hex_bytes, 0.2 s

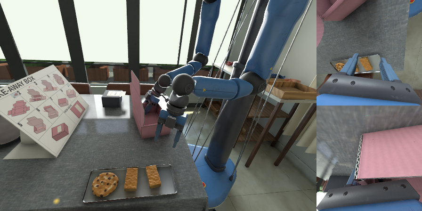R -59 465 778, -51 85 -9, 33 10 -94, 38. L 55 385 428, -17 98 -12, 94 13 -32, 63. Base. Camera 489, 3 48 88, 100 -7 0

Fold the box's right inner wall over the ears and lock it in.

7F17FA7D77DE80A81497864280A8C3742885529546800800800
